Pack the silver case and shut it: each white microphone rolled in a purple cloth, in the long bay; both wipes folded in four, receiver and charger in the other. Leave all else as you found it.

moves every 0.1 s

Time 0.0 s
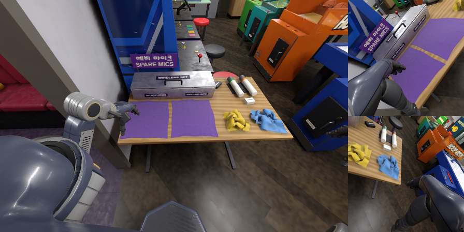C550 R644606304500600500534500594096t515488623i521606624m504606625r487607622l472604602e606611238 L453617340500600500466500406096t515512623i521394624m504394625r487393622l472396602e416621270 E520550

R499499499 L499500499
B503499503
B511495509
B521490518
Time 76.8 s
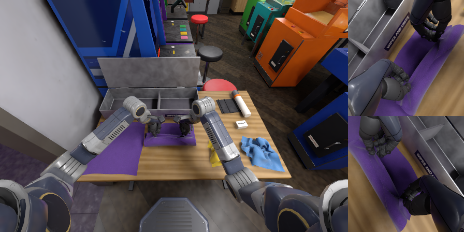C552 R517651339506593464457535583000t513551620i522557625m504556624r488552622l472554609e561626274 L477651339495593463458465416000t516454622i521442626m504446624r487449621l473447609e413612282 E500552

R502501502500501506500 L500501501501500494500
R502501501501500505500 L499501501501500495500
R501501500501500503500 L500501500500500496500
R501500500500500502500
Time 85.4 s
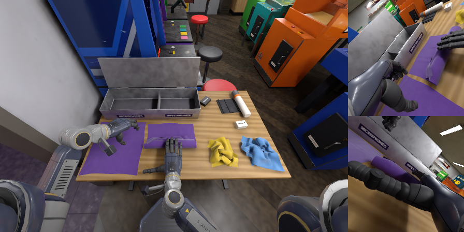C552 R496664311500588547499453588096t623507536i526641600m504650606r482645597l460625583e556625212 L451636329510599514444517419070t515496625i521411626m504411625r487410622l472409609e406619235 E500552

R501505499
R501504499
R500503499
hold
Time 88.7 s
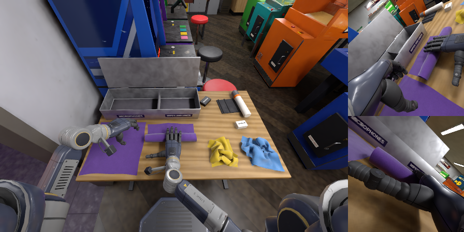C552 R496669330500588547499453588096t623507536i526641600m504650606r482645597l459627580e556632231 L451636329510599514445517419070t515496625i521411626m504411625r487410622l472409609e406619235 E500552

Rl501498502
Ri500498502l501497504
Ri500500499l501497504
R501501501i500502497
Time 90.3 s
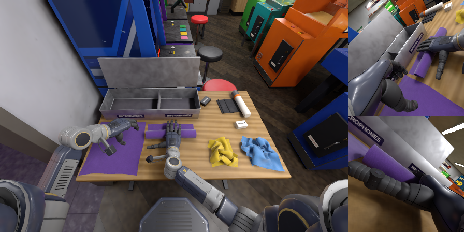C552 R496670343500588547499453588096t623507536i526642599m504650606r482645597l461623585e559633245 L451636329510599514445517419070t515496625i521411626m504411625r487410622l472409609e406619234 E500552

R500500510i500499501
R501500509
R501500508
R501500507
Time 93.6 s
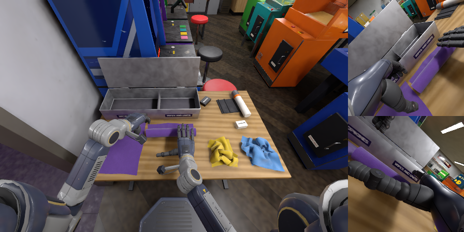C552 R512657326500589545499455589096t623507536i526641600m504650606r482645597l461623585e552625211 L467633336506599514468515406076t515499625i521408626m504408625r487407622l472406607e418626249 E500552

R526493491 L531503510500490501500
R526493491499500500500 L532504509500490501500
R526495491 L532504509500491500500
R526495491499500500500 L531506509500491500500
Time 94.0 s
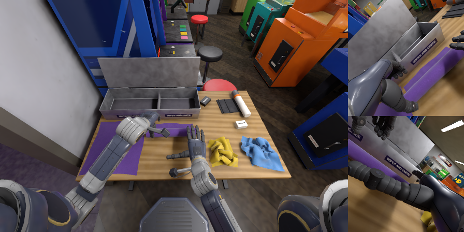C552 R523654323499590544499456590096t623507536i526641600m504650606r482645597l461623585e553621204 L480635340503599513482514403076t515499625i521408626m504408625r487407622l472406607e424627261 E500552

R526495491 L529507507500491500500e509495529
R526495491499501500500 L527508506500491500500e510495526
R526495491 L525513505501493500500e512496520
R526496490499500500500 L524519504501494500500
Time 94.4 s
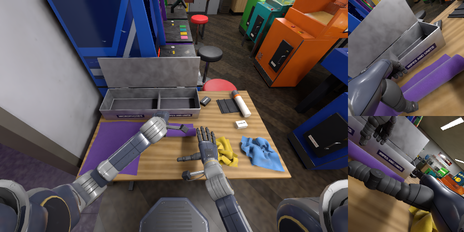C552 R535652319499591542500458591096t623507536i526641600m504650606r482645597l461623585e558617198 L492640344500599514495514401076t515499625i521408626m504408625r487407622l472406607e429625272 E500552

R526496490 L518523503500495500500
R526496491499500500500 L512526503500497500500
R523497492 L506526502500498499500
R519497492 L502523501
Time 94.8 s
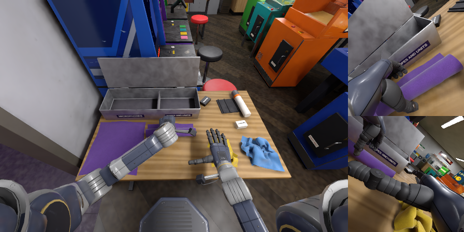C552 R545650315499591541499459591096t623507536i526641600m504650606r482645597l461623585e565612194 L498651345500599513501513401076t515499625i521408626m504408625r487407622l472406607e433626273 E500552

R515498493 L499517501501500500500
R510499496 L499512500
R505499498 L500506500
hold
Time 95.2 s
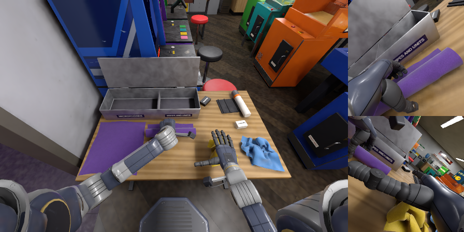C552 R550650313499591541499459591096t623507536i526641600m504650606r482645597l461623585e569610192 L498657346500599514501514401076t515499625i521408626m504408625r487407622l472406607e433627270 E500552

hold
hold
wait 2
R500500498
L499500499
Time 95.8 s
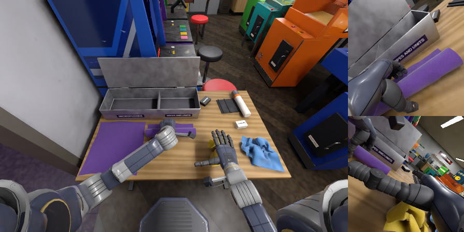C552 R550650313499591541499459591096t623507536i526641600m504650606r482645597l461623585e569609192 L498657346500599514501514401076t515499625i521408626m504408625r487407622l472406607e433627270 E500552

R499500499
R499500499
hold
Lt500497500i500503500m500504500r500504500l500504501
Lt500496500i500504500m500505500
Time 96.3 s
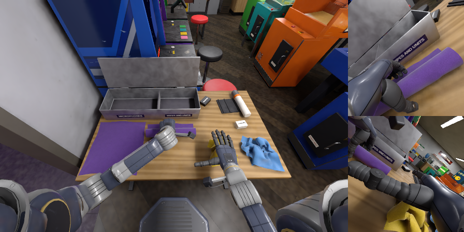C552 R550650313499591541499459591096t623507536i526641600m504650606r482645597l461623585e569609192 L498657346500599514501514401075t515498625i521409626m504409625r487408622l473407608e433627270 E500552

Lt500496500i500504500m500505500r500505500l500505501
Lt500496500i500504500m500505500r500505500l500507501
Lt500496500i500504500m500505500r500505500l500507501
Lt500496500i500504500m500505500r500505500l500506500
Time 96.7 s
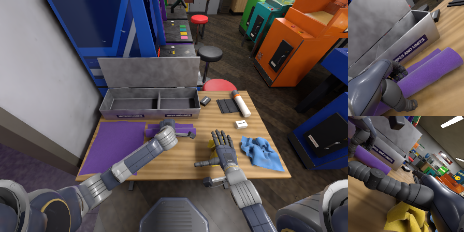C552 R550650313499591541499459591096t623507536i526641600m504650606r482645597l461623585e569609192 L498657346500599514501514401063t515493625i521414626m504416625r487415622l473416609e433627270 E500552

Lt500496500i500504500m500505500r500505500l500504500
Lt500496500i500505500m500505500r500505500l500504500
Lt500496500i500505500m500505500r500505500l500505500
Lt500496500i500505500m500505500r500505500
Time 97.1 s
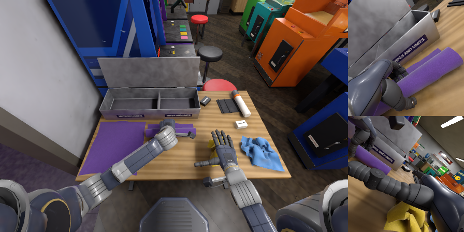C552 R550650313499591541499459591096t623507536i526641600m504650606r482645597l461623585e569609192 L498657346500599514501514401053t515489625i521420626m504422625r487421622l473422609e433627270 E500552

Lt500496500i500505500m500505500r500505500l500504500
Lt500496500i500505500m500505500r500505500l500504500
Lt500495500i500505500m500505500r500505500l500504500
Lt500495500i500506500m500506500r500505500l500504500
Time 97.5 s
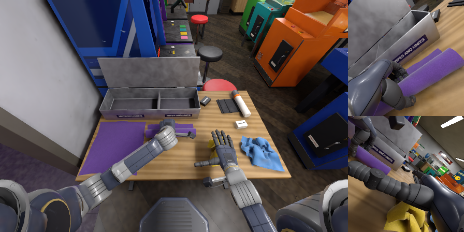C552 R550650313499591541499459591096t623507536i526641600m504650606r482645597l461623585e569609192 L498657346500599514501514401044t515485625i521426626m504426626r488427622l473427609e433627270 E500552

Lt500494500i500506500r500506500l500505500
Lt500499500i500506500m500506500r500506500l500505500
Li500507499m500501499r500506499l500505500
Li500508499r500507499l500505500
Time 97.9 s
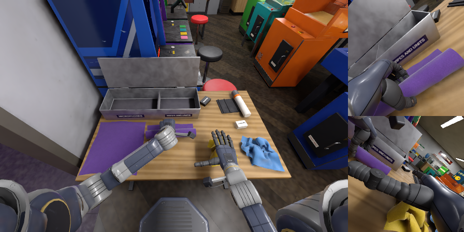C552 R550650313499591541499459591096t623507536i526641600m504650606r482645597l461623585e569609192 L498656346500599514501514401044t516488625i521429626m504430626r487431622l473433609e433627270 E500552

Lt499497499i500508499r500507499l500505500
Lt499494499i500503499m500501500r500504500l499500500
Lt500486499i500505499m500503500
Lt500479498i500508498m500505499l500498500
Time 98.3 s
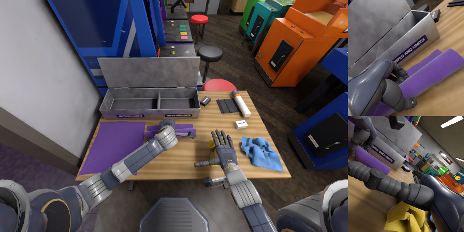C552 R550650313499591541499459591096t623507536i526641600m504650606r482645597l461623585e569609192 L498656346500599514501514401044t516489624i521431626m504430625r487433622l472435609e433627270 E500552

L500500499t501477497i500510497m500505499r501505498
Li500512497l500501500
Lt500477497r501505498
Lr500504499
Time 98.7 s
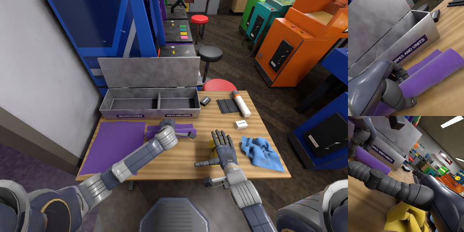C552 R550650313499591541499459591096t623507536i526641600m504650606r482645597l461623585e569609192 L498656346500599514501514401043t516488625i521431626m504431625r487433622l472435609e433627270 E500552

Lr500503499
hold
Li499512497
L500500499m501505498
L500500496498500500500
L500499493497500500500
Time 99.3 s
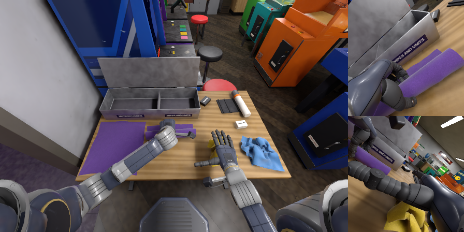C552 R550650313499591541499459591096t623507536i526641600m504650606r482645597l461623585e569609192 L498656345500599513501513401043t516488625i521431626m504431625r487433622l472436609e433627270 E500552

L500499489495500500500m500505499
L501499486494500500500e499498503
L501498485493500500500
L500498486492500500500
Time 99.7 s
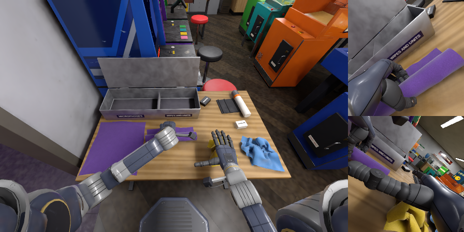C552 R550650313499591541499459591096t623507536i526641600m504650606r482645597l461623585e569609192 L498656340500600504501504400042t516488625i521431626m504431625r487433622l472436609e433626271 E500552

L500499486492500500500
L500499486492500500500
L501499485492500500500
L501499485492500500500
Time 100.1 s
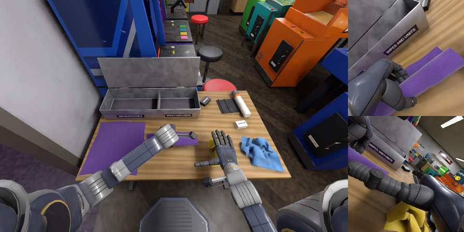C552 R550650313499591541499459591096t623507536i526641600m504650606r482645597l461623585e569609192 L498656333500600492501492400042t516488625i521431626m504431625r487433622l472436609e434626272 E500552

L501499485492500500500
L500499486492500500500
L500500487493500500500
L500500488494500500500
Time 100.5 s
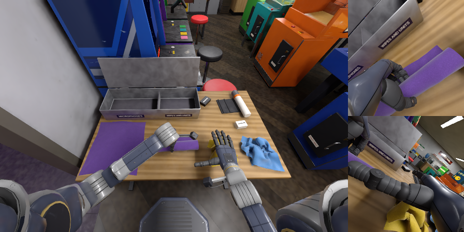C552 R550650313499591541499459591096t623507536i526641600m504650606r482645597l461623585e569609192 L499657327500598480501480402042t516488625i521431626m504431625r487433622l472436609e435626272 E500552

L500500491496500500500m500506498
L500500494497500500500
L500500496
hold
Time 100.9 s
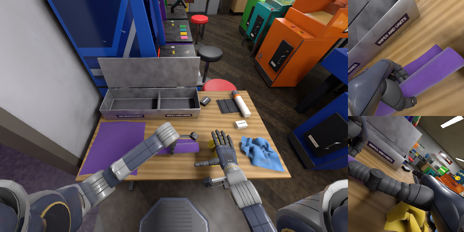C552 R550650313499591541499459591096t623507536i526641600m504650606r482645597l461623585e569609192 L499657324500597476501476403042t516488625i521431626m504431625r487433622l472436609e435626272 E500552

L500499499
hold
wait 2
Lt500484498i500505499m500500499r500497500l500495501
Lt499496499i500492500m500490500r500490500l500487502
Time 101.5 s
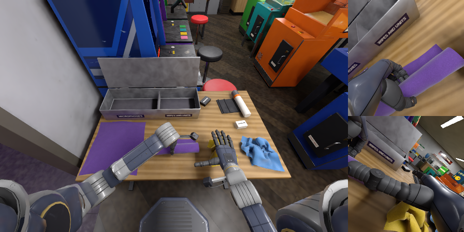C552 R550650313499591541499459591096t623507536i526641600m504650606r482645597l461623585e569609192 L499657324500597476501476403043t515487625i521429626m504429625r487431622l472432610e435626272 E500552

Lt499505500i500484500m500484501r501485500l500478500
Lt500509500i500484499m500484500r501488500l500484499
Lm500491500r500489499l501491498
Lt500503500i500496500l500495499
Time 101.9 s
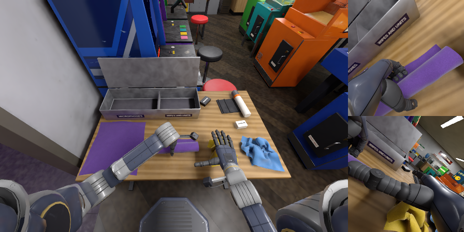C552 R550650313499591541499459591096t623507536i526641600m504650606r482645597l461623585e569609192 L499657324500597476501476403066t515493625i521413625m504413625r488416622l472414610e435626272 E500552

Lr500496500
Li500501500
hold
hold
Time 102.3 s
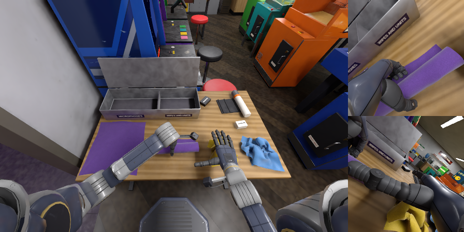C552 R550650313499591541499459591096t623507536i526641600m504650606r482645597l461623585e569609192 L499657324500597476501476403066t515494625i521413625m504413625r488412622l472410609e435626272 E500552

L500492500501500500500
L500483502503500500500
L500474503505500499500e498494512
L498470503506501499500
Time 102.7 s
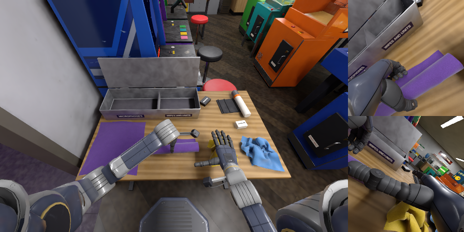C552 R550650313499591541499459591096t623507536i526641600m504650606r482645597l461623585e569610192 L499649326500598481500481402066t515494625i521413625m504413625r488412622l472410609e435625275 E500552

L493471502506505500500
L487474500507509500500
L478477499507511499500
L470479499507511499500e481505477
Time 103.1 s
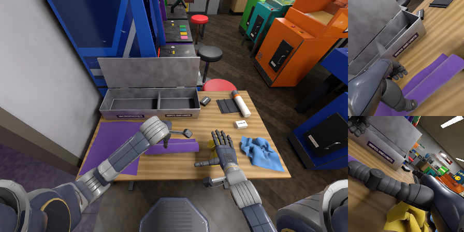C552 R550650313499591541499459591096t623507536i526641600m504650606r482645597l461623585e569609192 L492638327500600491487491401066t515494625i521413625m504413625r488412622l472410609e431625273 E500552

L465483499508511499500e482506469
L465487499507511499500
L466491500506510499500
L468494500505509499500
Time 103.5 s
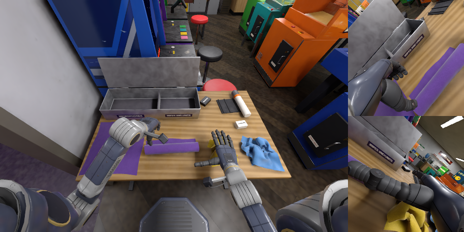C552 R550650313499591541499459591096t623507536i526641600m504650606r482645597l461623585e569609192 L477633327501600501472502404066t515494625i521413625m504413625r488412622l472410609e426628259 E500552

L468495500505509499500
L466496501504508498500e500502472
L465497501504508498500
L465498501504508499500
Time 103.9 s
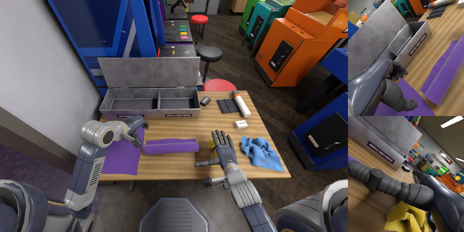C552 R550650313499591541499459591096t623507536i526641600m504650606r482645597l461623585e569609192 L463631328505600508460509409066t515494625i521413625m504413625r488412622l472410609e426629246 E500552

L468498501504507499500
L472499501503506499500
L478499501502505499500
L485500501502504500500
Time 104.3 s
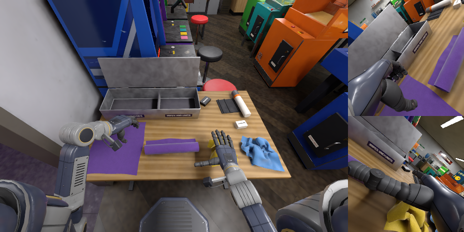C552 R550650313499591541499459591096t623507536i526641600m504650606r482645597l461623585e569609192 L452631329507599512452514413066t515494625i521413625m504413625r488412622l472410609e424628241 E500552

L492500500
L498499499500500500500
L500499499
hold
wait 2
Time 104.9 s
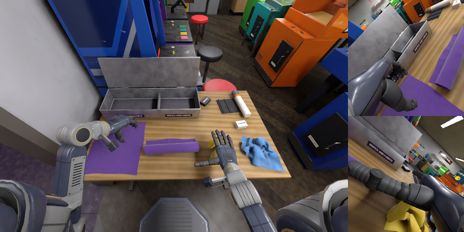C552 R550650313499591541499459591096t623507536i526641600m504650606r482645597l461623585e569609192 L450630329507599512451514414066t515494625i521413625m504413625r488412622l472410609e423628240 E500552

L500500500
L500501500
hold
hold
hold
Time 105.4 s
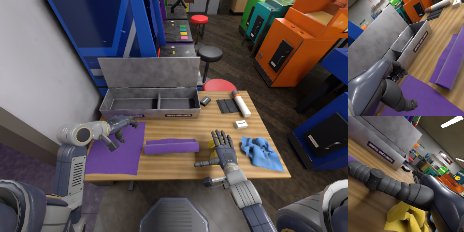C552 R550650313499591541499459591096t623507536i526641600m504650606r482645597l461623585e569609192 L450631329507599512451514414066t515494625i521413625m504413625r488412622l472410609e423628240 E500552

Re504500502
R500500499499500500500e512500503
Re517499505
Re519498505
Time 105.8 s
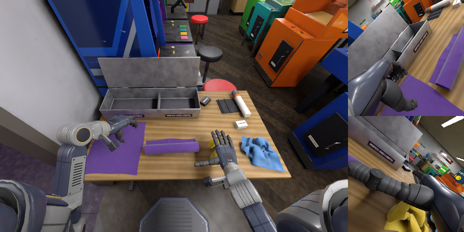C552 R550650313499592540499460592096t623507536i526641600m504650606r482645597l461623585e573609193 L450631329507599512451514414066t515494625i521413625m504413625r488412622l472410609e423628240 E500552

R498500499e514498504
R492499498501500500500e501500500
R485500495e488502496
R477501493e480502494
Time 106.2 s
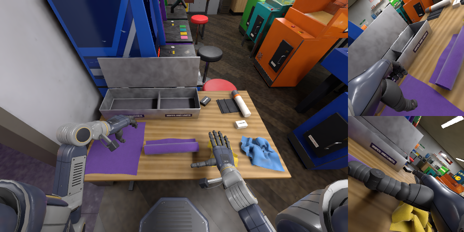C552 R546650312499591541499459591096t623507536i526641600m504650606r482645597l461623585e574609194 L450631329507599512451514414066t515494625i521413625m504413625r488412622l472410609e423628240 E500552

R472501493501500500500e476502494
R471502493502500500500e475501494
R471503493e477500495
R471504493501500500500e478499496
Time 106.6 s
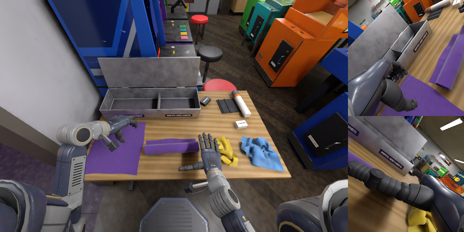C552 R533651309500590543500457590096t623507536i526641600m504650606r482645597l461623585e564610191 L450631329507599512451514414066t515494625i521413625m504413625r488412622l472410609e423628240 E500552

R472503494e479499497
R472504494501500500500e483500498
R472505494e491503502
R472505495501499501500e495505504
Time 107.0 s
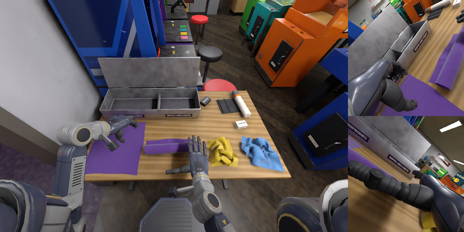C552 R520654307500590544500456590096t623507536i526641600m504650606r482645597l461623585e556610191 L450631329507599512451514414066t515494625i521413625m504413625r488412622l472410609e424628240 E500552

R473505496502499501500e495506505
R473506496
R471507495501499500500
R468508496501498500500
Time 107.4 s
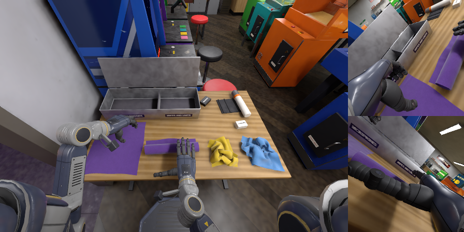C552 R508656306499589546499454589096t623507536i526641600m504650606r482645597l461623585e554613194 L450631329507599512451514414066t515494625i521413625m504413625r488412622l472410609e423628240 E500552

R468510496
R472512497501498500500
R480514498
R490516498
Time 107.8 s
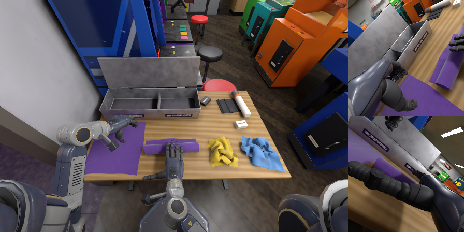C552 R497662305499588547497453588096t623507536i526641600m504650606r482645597l461623585e553618200 L450631329507599512451514414066t515494625i521413625m504413625r488412622l472410609e423628240 E500552

R497515499500499501500
R500513499
R501510499
R500505499
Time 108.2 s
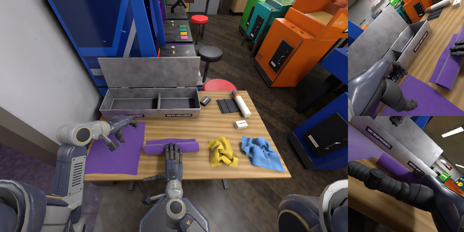C552 R496667305498588547496453588096t623507536i526642599m504651605r482645597l461623585e554620202 L450631329507599512451514414066t515494625i521413625m504413625r488412622l472410609e423628240 E500552

R500502499
hold
hold
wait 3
R500501502
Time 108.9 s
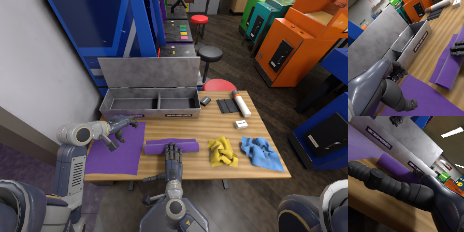C552 R496667305498588548496452588096t623507536i526642599m504651604r482645597l461623585e554620203 L450631329507599512451514414066t515494625i521413625m504413625r488412622l472410609e423628240 E500552

R500502505
R500502508
R500502511i501497503e492503505
R501503513
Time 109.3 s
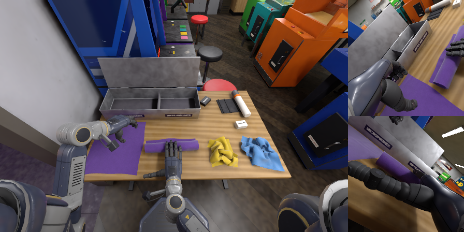C552 R496667309498588547497452588096t623507536i526643598m504650605r482645597l461623585e552621205 L450631329507599512451514414066t515494625i521413625m504413625r488412622l472410609e423628240 E500552

R501503513
R500502512
R500502512
R500502512i500498503
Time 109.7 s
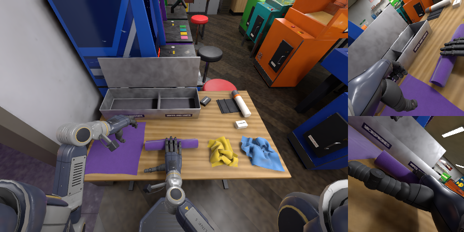C552 R496668315498588548496452588096t623507536i527642598m504650606r482645597l460624584e550624209 L450631329507599512451514414066t515494625i521413625m504413625r488412622l472410609e423628240 E500552

R500502512
R500503513
R500503513i500499501
R500503512
